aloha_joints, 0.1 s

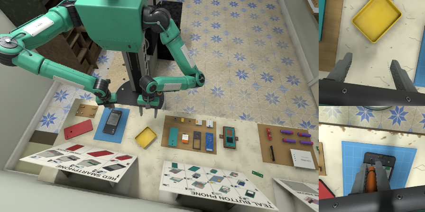R joints 103 11 -125 110 -87 56 -101, 453 -5 883, -1 -1 -100, -27 96 0, 15. L joints 24 38 -29 130 -143 108 46, 491 237 919, 34 -1 -94, -2 -100 0, 71. Torso joints 659. Base. Camera 877 368 1751, -48 -8 -88, -14 99 -2
[0.417, 0.669, -0.514, 2.264, -2.489, 1.877, 0.800, 0.65, 1.801, 0.193, -2.174, 1.924, -1.524, 0.980, -1.769, 0.13, 0.659, 0.000, 0.000, 0.000]

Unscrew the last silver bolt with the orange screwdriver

[0.421, 0.668, -0.514, 2.261, -2.486, 1.880, 0.799, 0.65, 1.781, 0.187, -2.198, 1.911, -1.543, 0.954, -2.299, 0.00, 0.658, 0.000, 0.000, 0.000]
